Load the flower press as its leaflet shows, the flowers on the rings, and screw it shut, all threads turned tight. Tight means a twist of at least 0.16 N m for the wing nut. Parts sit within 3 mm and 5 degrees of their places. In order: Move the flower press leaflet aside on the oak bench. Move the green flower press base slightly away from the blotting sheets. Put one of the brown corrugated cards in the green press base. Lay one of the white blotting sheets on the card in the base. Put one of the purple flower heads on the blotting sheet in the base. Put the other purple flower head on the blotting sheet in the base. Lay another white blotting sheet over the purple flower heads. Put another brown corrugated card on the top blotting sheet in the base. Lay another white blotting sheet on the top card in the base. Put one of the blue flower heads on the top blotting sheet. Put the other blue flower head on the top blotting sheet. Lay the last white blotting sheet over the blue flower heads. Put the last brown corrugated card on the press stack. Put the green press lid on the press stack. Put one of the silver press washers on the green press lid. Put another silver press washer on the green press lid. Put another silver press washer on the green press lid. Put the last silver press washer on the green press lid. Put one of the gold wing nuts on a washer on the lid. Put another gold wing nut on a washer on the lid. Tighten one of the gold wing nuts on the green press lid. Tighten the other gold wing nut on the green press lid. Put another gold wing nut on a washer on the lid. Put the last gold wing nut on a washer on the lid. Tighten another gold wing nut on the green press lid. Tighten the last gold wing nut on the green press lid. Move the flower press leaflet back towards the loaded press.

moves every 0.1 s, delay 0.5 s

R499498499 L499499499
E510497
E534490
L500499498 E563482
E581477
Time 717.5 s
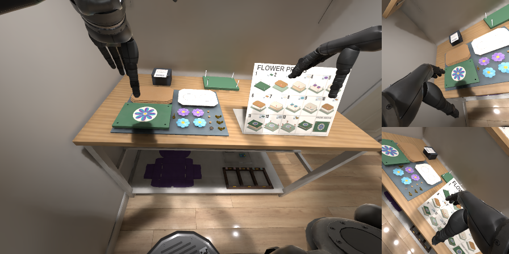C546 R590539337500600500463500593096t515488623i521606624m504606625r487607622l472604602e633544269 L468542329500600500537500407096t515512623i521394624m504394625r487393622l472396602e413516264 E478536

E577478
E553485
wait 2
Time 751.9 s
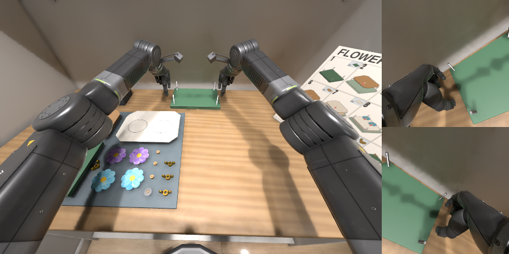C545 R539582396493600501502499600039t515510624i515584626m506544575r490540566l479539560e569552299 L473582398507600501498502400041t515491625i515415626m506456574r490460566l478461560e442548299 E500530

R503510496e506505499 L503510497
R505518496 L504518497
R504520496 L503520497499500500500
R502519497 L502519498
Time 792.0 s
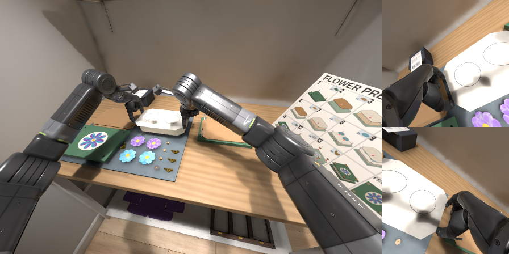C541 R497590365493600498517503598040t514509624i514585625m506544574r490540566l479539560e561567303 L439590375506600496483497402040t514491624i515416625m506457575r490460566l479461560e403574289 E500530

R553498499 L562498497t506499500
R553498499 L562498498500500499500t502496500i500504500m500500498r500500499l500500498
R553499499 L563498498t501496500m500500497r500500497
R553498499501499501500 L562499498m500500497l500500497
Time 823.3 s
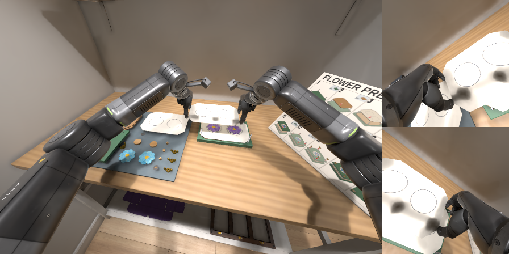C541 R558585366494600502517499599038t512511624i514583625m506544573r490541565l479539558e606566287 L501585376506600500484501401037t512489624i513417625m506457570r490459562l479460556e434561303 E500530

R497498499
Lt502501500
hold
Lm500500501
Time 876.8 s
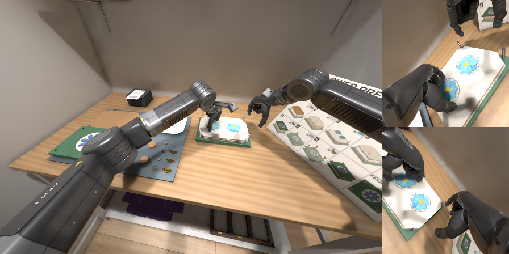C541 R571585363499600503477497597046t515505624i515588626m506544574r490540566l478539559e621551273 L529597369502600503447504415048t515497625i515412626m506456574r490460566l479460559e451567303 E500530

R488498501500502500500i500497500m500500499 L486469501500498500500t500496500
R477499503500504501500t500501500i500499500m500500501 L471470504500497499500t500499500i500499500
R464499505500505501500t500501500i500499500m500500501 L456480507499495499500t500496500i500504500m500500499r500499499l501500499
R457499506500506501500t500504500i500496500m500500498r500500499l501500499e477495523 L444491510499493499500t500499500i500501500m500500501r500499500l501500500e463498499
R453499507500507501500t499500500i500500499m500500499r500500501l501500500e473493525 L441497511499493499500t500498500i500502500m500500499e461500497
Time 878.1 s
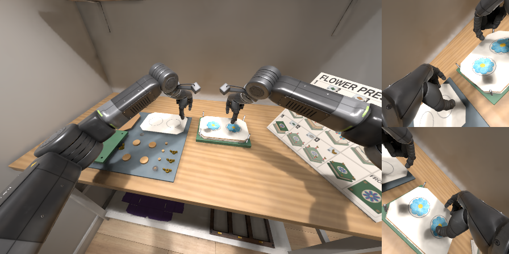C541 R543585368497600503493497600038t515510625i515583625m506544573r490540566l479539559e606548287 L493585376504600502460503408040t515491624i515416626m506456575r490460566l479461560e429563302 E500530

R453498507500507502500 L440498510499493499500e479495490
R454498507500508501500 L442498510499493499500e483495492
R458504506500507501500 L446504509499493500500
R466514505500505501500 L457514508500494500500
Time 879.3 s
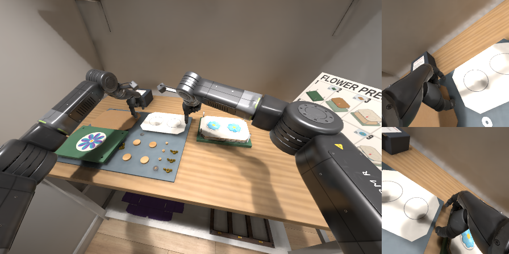C541 R498593375493600502517499599039t515510625i515584625m506544574r490540566l479539560e563549303 L437593386507600500483501401040t515490624i515416626m506456575r490460566l479461560e404566291 E500530

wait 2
R503498498 L503498498
L504498498
R503499499
R501499499
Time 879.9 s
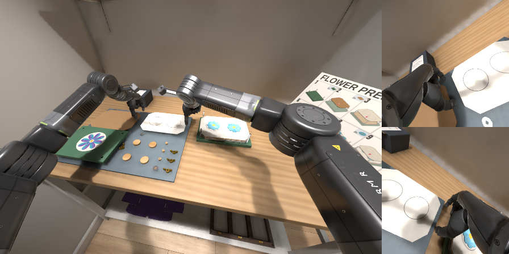C541 R498594376493600502517499599039t515510625i515584625m506544574r490540566l479539560e563550303 L436594386507600500483501401040t515490624i515416626m506456575r490460566l479461560e404567291 E500530

hold
hold
R501504499 L501504499
R501510499 L501510499
R502517499 L501517499
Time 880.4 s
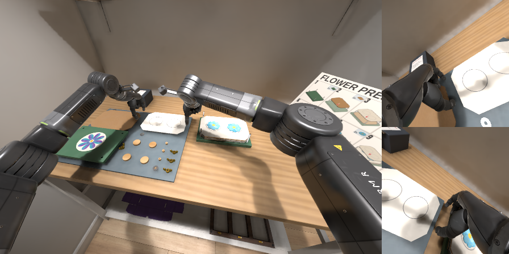C541 R499594376493600502517499599039t515510625i515584625m506544574r490540566l479539560e563550303 L437594386507600500483501401040t515490624i515416626m506456575r490460566l479461560e404567291 E500530

R501519499e500508500 L501518500
R502518499 L501517499
R501513499 L502513499
R501507499 L501507498
R501503498
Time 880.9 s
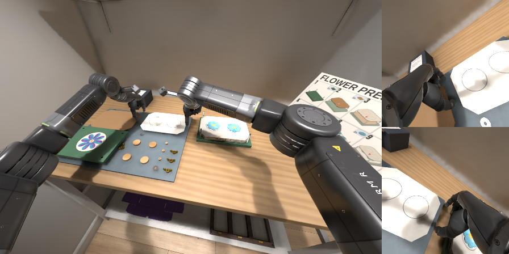C541 R499596376493600502517499599039t515510625i515584625m506544574r490540566l479539560e563551304 L437596386507600500483501401040t515490624i515416626m506456575r490460566l479461560e404568291 E500530

L501499499
hold
hold
R498499500 L504498498
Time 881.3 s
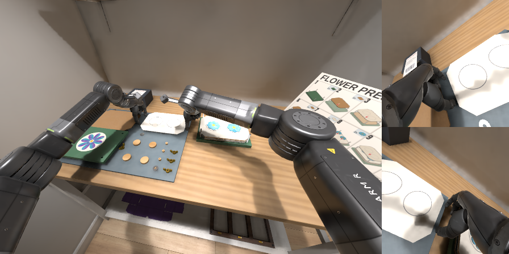C541 R499603376493600502517499599039t515510625i515584625m506544574r490540566l479539560e564554304 L437603386507600500483501401040t515490624i515416626m506456575r490460566l479461560e404572290 E500530

R495499500 L506498498
R492500500 L508498498
R493500499 L507499498
R495499499 L506499498
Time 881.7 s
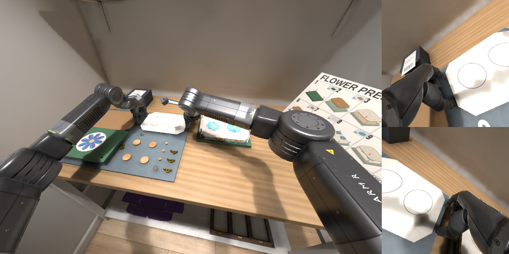C541 R499604376493600502517499599039t515510625i515584625m506544574r490540566l479539560e564554304 L437604386507600500483501401040t515490624i515416626m506456575r490460566l479461560e404572290 E500530

L505499498
Rt503499500 Lt503501500
Ri501501500 L505497498t504501500
R498493498t504499500 L504493498
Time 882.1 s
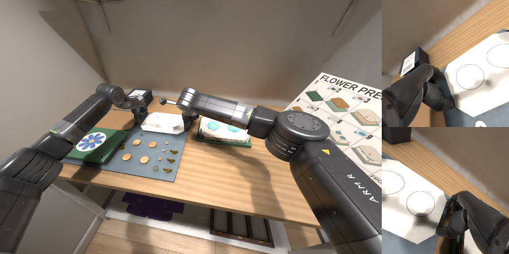C541 R497605376493600502517499599039t514510624i515584625m506544574r490540566l479539560e562555304 L439604386507600500483501401040t514490624i515416626m506456575r490460566l479461560e404573290 E500530

R498486498i502501500 L504486498t505500500i502501500
R498474498t505500500 L504475499
R499466498t505500500 L506465498t505500500
R506459498t506500500e503479498 L514459497t505500500i502500500e507479508
R517459497t506499500 L524459496t506500500m500500499e511478509
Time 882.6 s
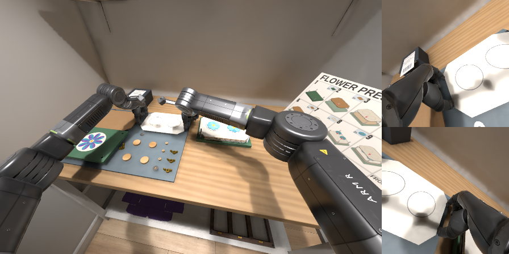C541 R497605376494600502517499598040t513509624i514584625m506544574r490540566l479539560e561555304 L439604386507600500484501401040t512491624i514415625m506456575r490460566l479461560e404573290 E500530

R534470495i502500501 L541471495
R547485494 L555485493t506500501i502500500
R555496493t506499501 L563496492t506500501i502500500
R556498493t507500501e550503487 L564498492
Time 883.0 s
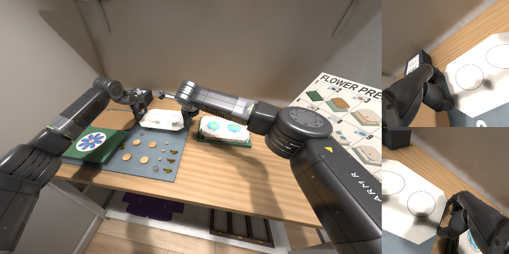C541 R497597376494600502517499598040t513510624i514585625m506544574r490540566l479539560e561551304 L439597386507600500484501401040t513491624i514416625m506456575r490460566l479461560e405569291 E500530

R556497492t505501501i501501500e548501484 L564498492500500499500t506500500
R555497493t502505500i500498500m500500499r500500498l500500498e545502482 L564497491t507500500
R556497493500499500500m500500497r500500497e543504480 L565497491
R556498493l501500497e540506479 L564498491
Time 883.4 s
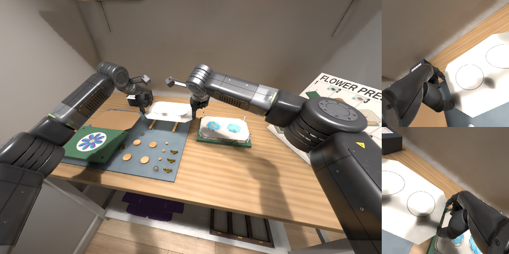C541 R509586375494600502517499598040t514509624i515585626m506544574r490540566l479539560e573546302 L452586385507600500484501401040t514491624i515416625m506456574r490460566l479461560e410563295 E500530

R556498493i501497500m500500497r500500497e538505477 L564498491501500500500i502500501
R554498493500498501500e535504476 L562498491
R550498493t504501500m500500498r499501498l500501499e530503477 L557498491
R543497494t504500500i502498500m500500499r499501500 L550498493500500499500
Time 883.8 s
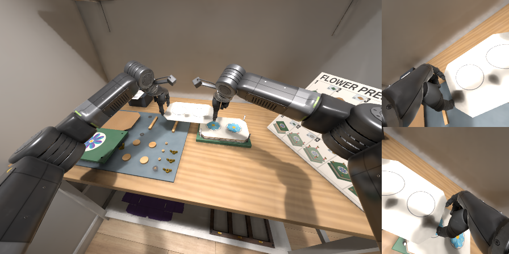C541 R532586373494600502517499598039t513510625i514585626m506544574r490540566l479539559e592546296 L474586382507600500484501401040t514491624i515416625m506456574r490460566l479461560e420563299 E500530

R529497495i502499500m500500501 L537498494t501497500i500503500r500500499
R518498497t504500500r500500501l500500501 L525499495t500496500m500500497r500500497l500500498
R506498498t504500500m500500502r500500501 L514499497i500503500
R501498499r500500501l500500501 Lt502496500i501504500m500500497r500500497l500500497
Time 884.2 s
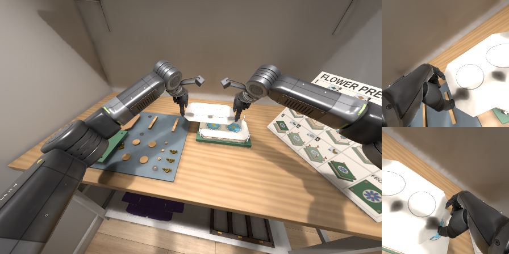C541 R554586370494600502517499599037t511512624i513584626m506544570r490540562l479539556e607548287 L497585380506600500484501401040t515491625i516416626m506456574r490460566l479461560e435561303 E500530

Rt503500500m500500501r500500501l500500501 Lt502497500i501503500m500500498
Rm500500501 Lt502499500i501502500r500499498l500499499
Rr500500501 L503498497i501500500r500499500
Rl501500501 Lt502501500m500500501
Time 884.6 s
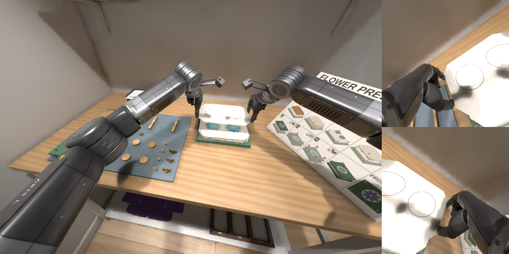C541 R569586369493600502516499599038t512511624i513584625m506544570r490541562l479540556e614549280 L511586378506600500485501401039t514490624i515417626m506456573r490460565l479461559e446560304 E500530

Li501500500r500500501l500500501
R495500495 L501500495i501500500
R493502490501500500500m500500501 L500503490m500500501r500500501
R492505484r500499501 L499507485500501499500l501501501
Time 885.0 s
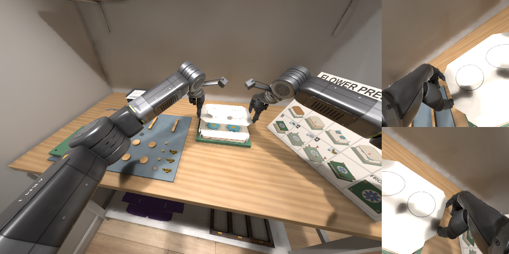C541 R570586369493600502516499599038t512510624i514584625m506544572r490541563l478540557e615550280 L513586378507600500485501401036t513488624i514418626m506456570r490459562l479460556e448559304 E500530

R492508481 L498509482500502499500t503501500m500500501r500500501e485509499
R493508484500500500500 L499509484m500500501
R494507491 L500508490
R496506497 L502507496
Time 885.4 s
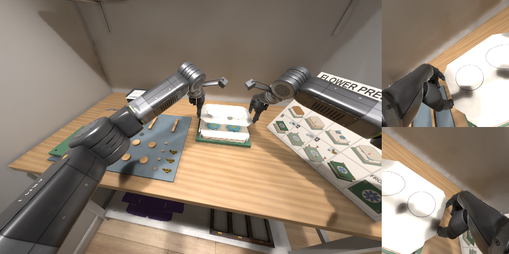C541 R570587368493600502516499599038t512510624i514584625m506544572r490541564l479540558e615550279 L513586378507600500485501401037t512489624i514417625m506456571r490459563l478460557e447560304 E500530

R496507499 L502506499r500500501
R496509499 L502508499
R496513499 L501513498
R496514500 L501516498m500500501
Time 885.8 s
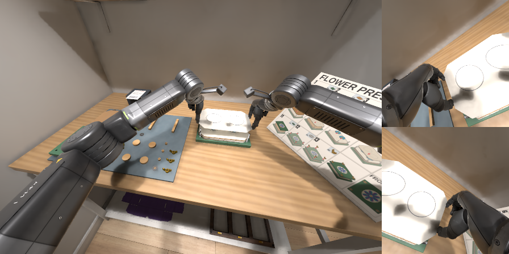C541 R569590363494600503517499599038t512510624i514584625m506544573r490540565l479540558e618551277 L511590373507600500484501401038t512489624i514417625m506456572r490459564l479461558e442563304 E500530

R496513500 L502515498
R497508499t503500501i501500500 L500509499i502499500l500500501
R501503498t503498501i501501500m500500501l500499501 L497503499t503502500
R503499498t503497500i501502500r500500501 L494499499t502503500i501497500m500500501r500500501l500500501
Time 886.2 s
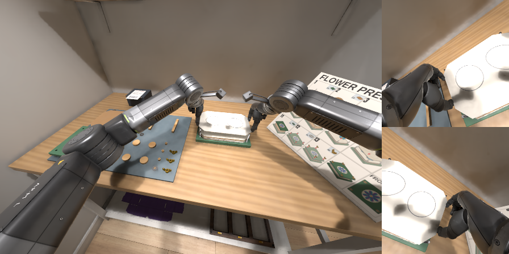C541 R569594362494600502517499599038t512510624i514584625m506544573r490540565l479540558e619553276 L511593373507600500484501401038t512489624i514417625m506456572r490459565l479461558e441565303 E500530

R504498498i501502500m500500501 L494498499l500500501
R503495498 L495496500t501502500m500500501
R501489499e500493500 L497490500
R500480499 L498480500
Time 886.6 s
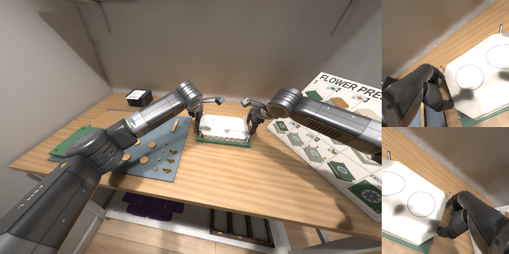C541 R569599363494600502517499599039t512510624i514584625m506544573r490540565l479540558e619555276 L511599373507600500484501401038t513489624i514417625m506456573r490459565l479461558e441568303 E500530

R499471499 L499471499
R499469499 L499469498
R499473499 L499474498
R499483499 L499484499e503488501
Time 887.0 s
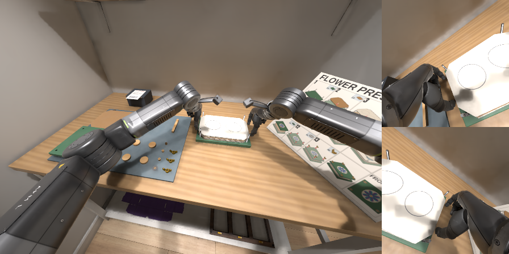C541 R570598362493600502517499599042t515507624i515586625m506544574r490540566l479539559e620555275 L510598373507600500483501401042t515492624i515414625m506456574r490459566l479461559e439569303 E500530

hold
R499497499
hold
hold
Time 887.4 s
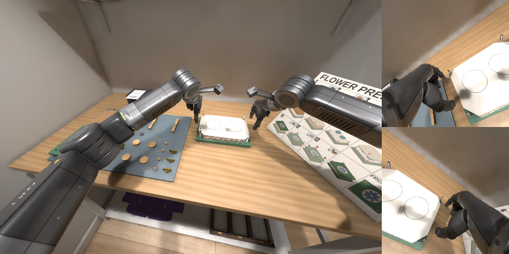C541 R570588362493600503517499599042t515507624i515586625m506544574r490540566l479539559e620551275 L510588373507600500483501401042t515492624i515414625m506456574r490459566l479461560e440564303 E500530

hold
hold
R498499499 L498498499
R497499499 L496498499
hold
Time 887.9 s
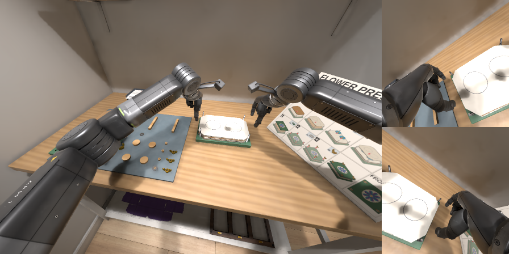C541 R570585362493600502516499599042t515507624i515586625m506544574r490540566l479539559e619550276 L510585373507600500483501401042t515492624i515414625m506456574r490459566l479461560e440561304 E500530

hold
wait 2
B502505503
B507516508
B514530514
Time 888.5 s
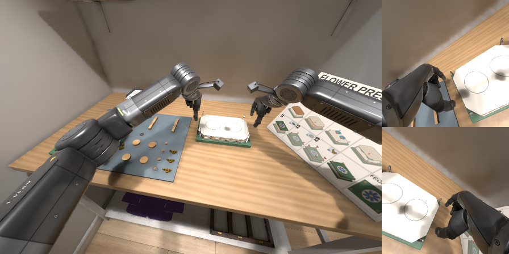C541 R570585362493600502517499599042t515507624i515586625m506544574r490540566l479539559e619550276 L509585373507600500483501401042t515492624i515414625m506456574r490459566l479461560e440561304 E500530

L494501501 B519542520
L494501501500500499500 B523551525
B525556528
B526558529
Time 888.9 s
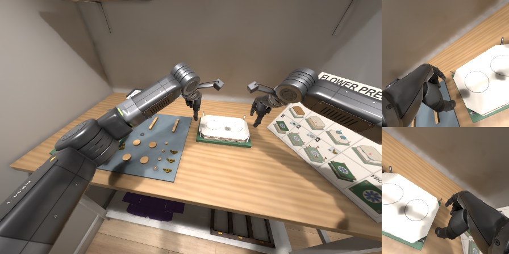C541 R569586362493600503517499599042t515507624i515586625m506544574r490540566l479539559e619550276 L508585373507600500483501401042t515492624i515414625m506456574r490459566l479461560e439561304 E500530

B524555527
B522549524
B518540520
B513528515
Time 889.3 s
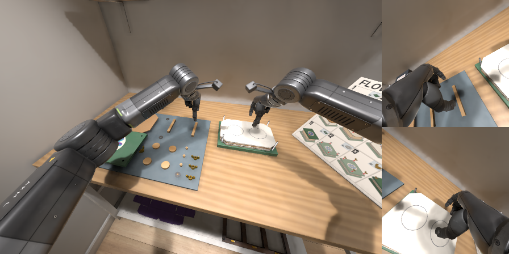C541 R569586363493600502516499599042t515507624i515586625m506544574r490540566l479539559e621549274 L508586373508600500483501401042t515492624i515414625m506456574r490459566l479461560e442561303 E500530

B506515508
hold
hold
hold
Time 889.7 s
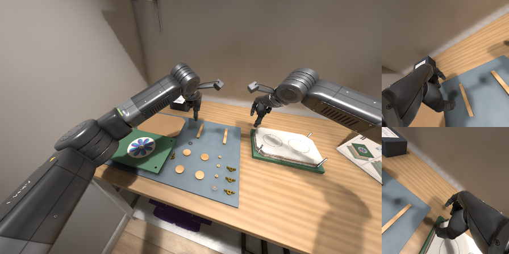C541 R570585362494600502516499599042t515507624i515586625m506544574r490540566l479539559e620549275 L509585372508600500483501401042t515492624i515414625m506456574r490459566l479461560e440561303 E500530

hold
hold
hold
hold
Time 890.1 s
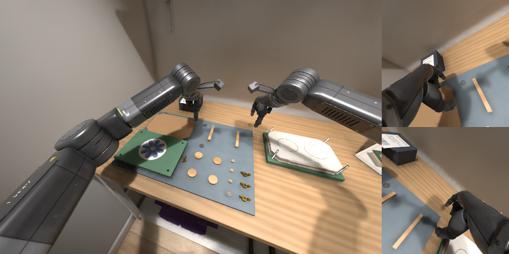C541 R570585362494600502517499599042t515507624i515586625m506544574r490540566l479539559e620549275 L509585372508600500483502401042t515492624i515414625m506456574r490459566l479461560e440561303 E500530

hold
R493499500t500503500i500498500 L493499501t500498500i500502500
R484499501500501500500t500506500i500495500m500500498r500501498l500501499 L484499503500501500500t500494500i500505500m500500498r500500499l500500499
R471499503500502500500t500501500i500499500m500500501r500501500l500500501 L472499507500502500500t500499500i500501500m500500501r500501500l501500500
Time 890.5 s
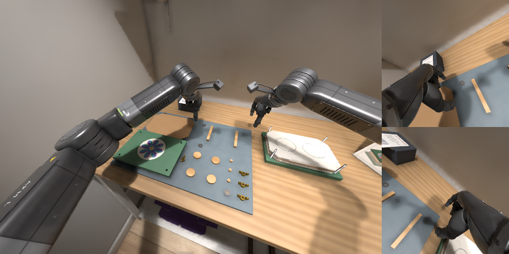C541 R570586362493600502517499599042t515507624i515586625m506544574r490540566l479539559e619550276 L509586373508600500483501401042t515492624i515414625m506456574r490459566l479461560e440561303 E500530

R461498504500503500500m500500501r500500501l500500501 L462499510500503500500m500500501l500500501
R452498505500504500500 L454499513500504500500m500500501l500500501
R447498505500504500500e465493528 L448499514500504500500
R443499506500504500500e461492528 L445498515500504500500
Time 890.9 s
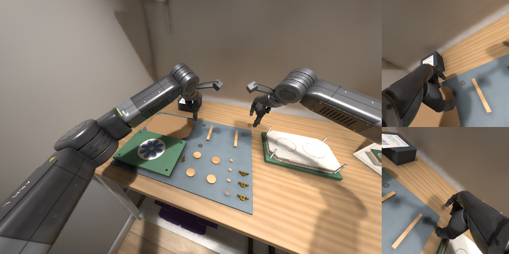C541 R568586363493600502517499599040t515509624i515585625m506544574r490540566l479539559e618550276 L507585373507600500483502401041t515491624i515415625m506456574r490459566l479461560e439561304 E500530

R443498506500504500500 L443498515500504500500
R443499506500504500500 L444499515500504500500
R443498506501504500500 L444499516500504500500
R443499506501505500500 L445499515500504500500e484495494
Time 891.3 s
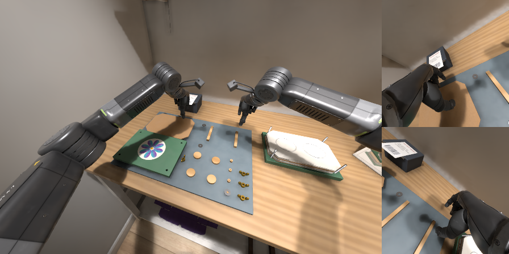C541 R553585364493600502521499598040t515509624i515584625m506544574r490540566l478539560e611549284 L493586378507600500479501402040t515491624i515416625m506456575r491460566l479461560e431563302 E500530

R445500506501505500500 L446501514500504500500
R454508504500504500500 L455508512501503500500
R465517503e465506509 L466517509500503500500
R482521501500501500500 L483521505
